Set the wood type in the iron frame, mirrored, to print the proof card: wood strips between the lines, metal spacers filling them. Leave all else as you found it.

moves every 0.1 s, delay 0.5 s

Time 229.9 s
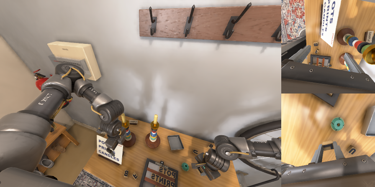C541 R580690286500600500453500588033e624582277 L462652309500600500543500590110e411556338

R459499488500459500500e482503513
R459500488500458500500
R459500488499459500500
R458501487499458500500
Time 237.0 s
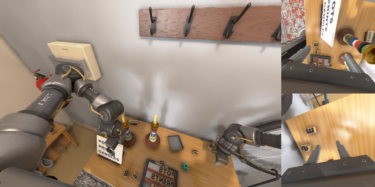C541 R625691303515598492456500410052e630575271 L462652310500600500543500590110e410556338

R500506498
R497503497499501499500
R497502497
hold
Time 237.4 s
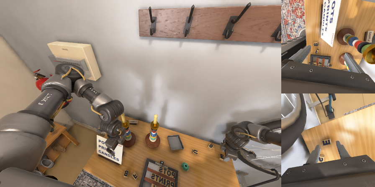C541 R638694308517598491456499410052e630578270 L462652310500600500543500590110e410556338

R497500497
R497500497500500500500
hold
hold
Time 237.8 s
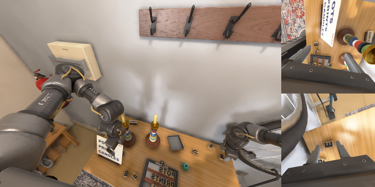C541 R639695308517598491455500411052e629579271 L462652310500600500543500590110e410556338

R496506497
R496512497500501500500
R496516497
R497515497
R496512497
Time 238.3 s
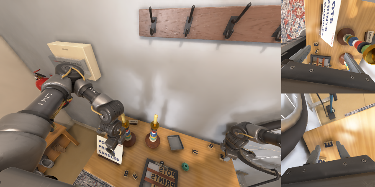C541 R639695308517598491456500410052e629579271 L462652310500600500543500590110e410556338

R497507497
hold
hold
hold
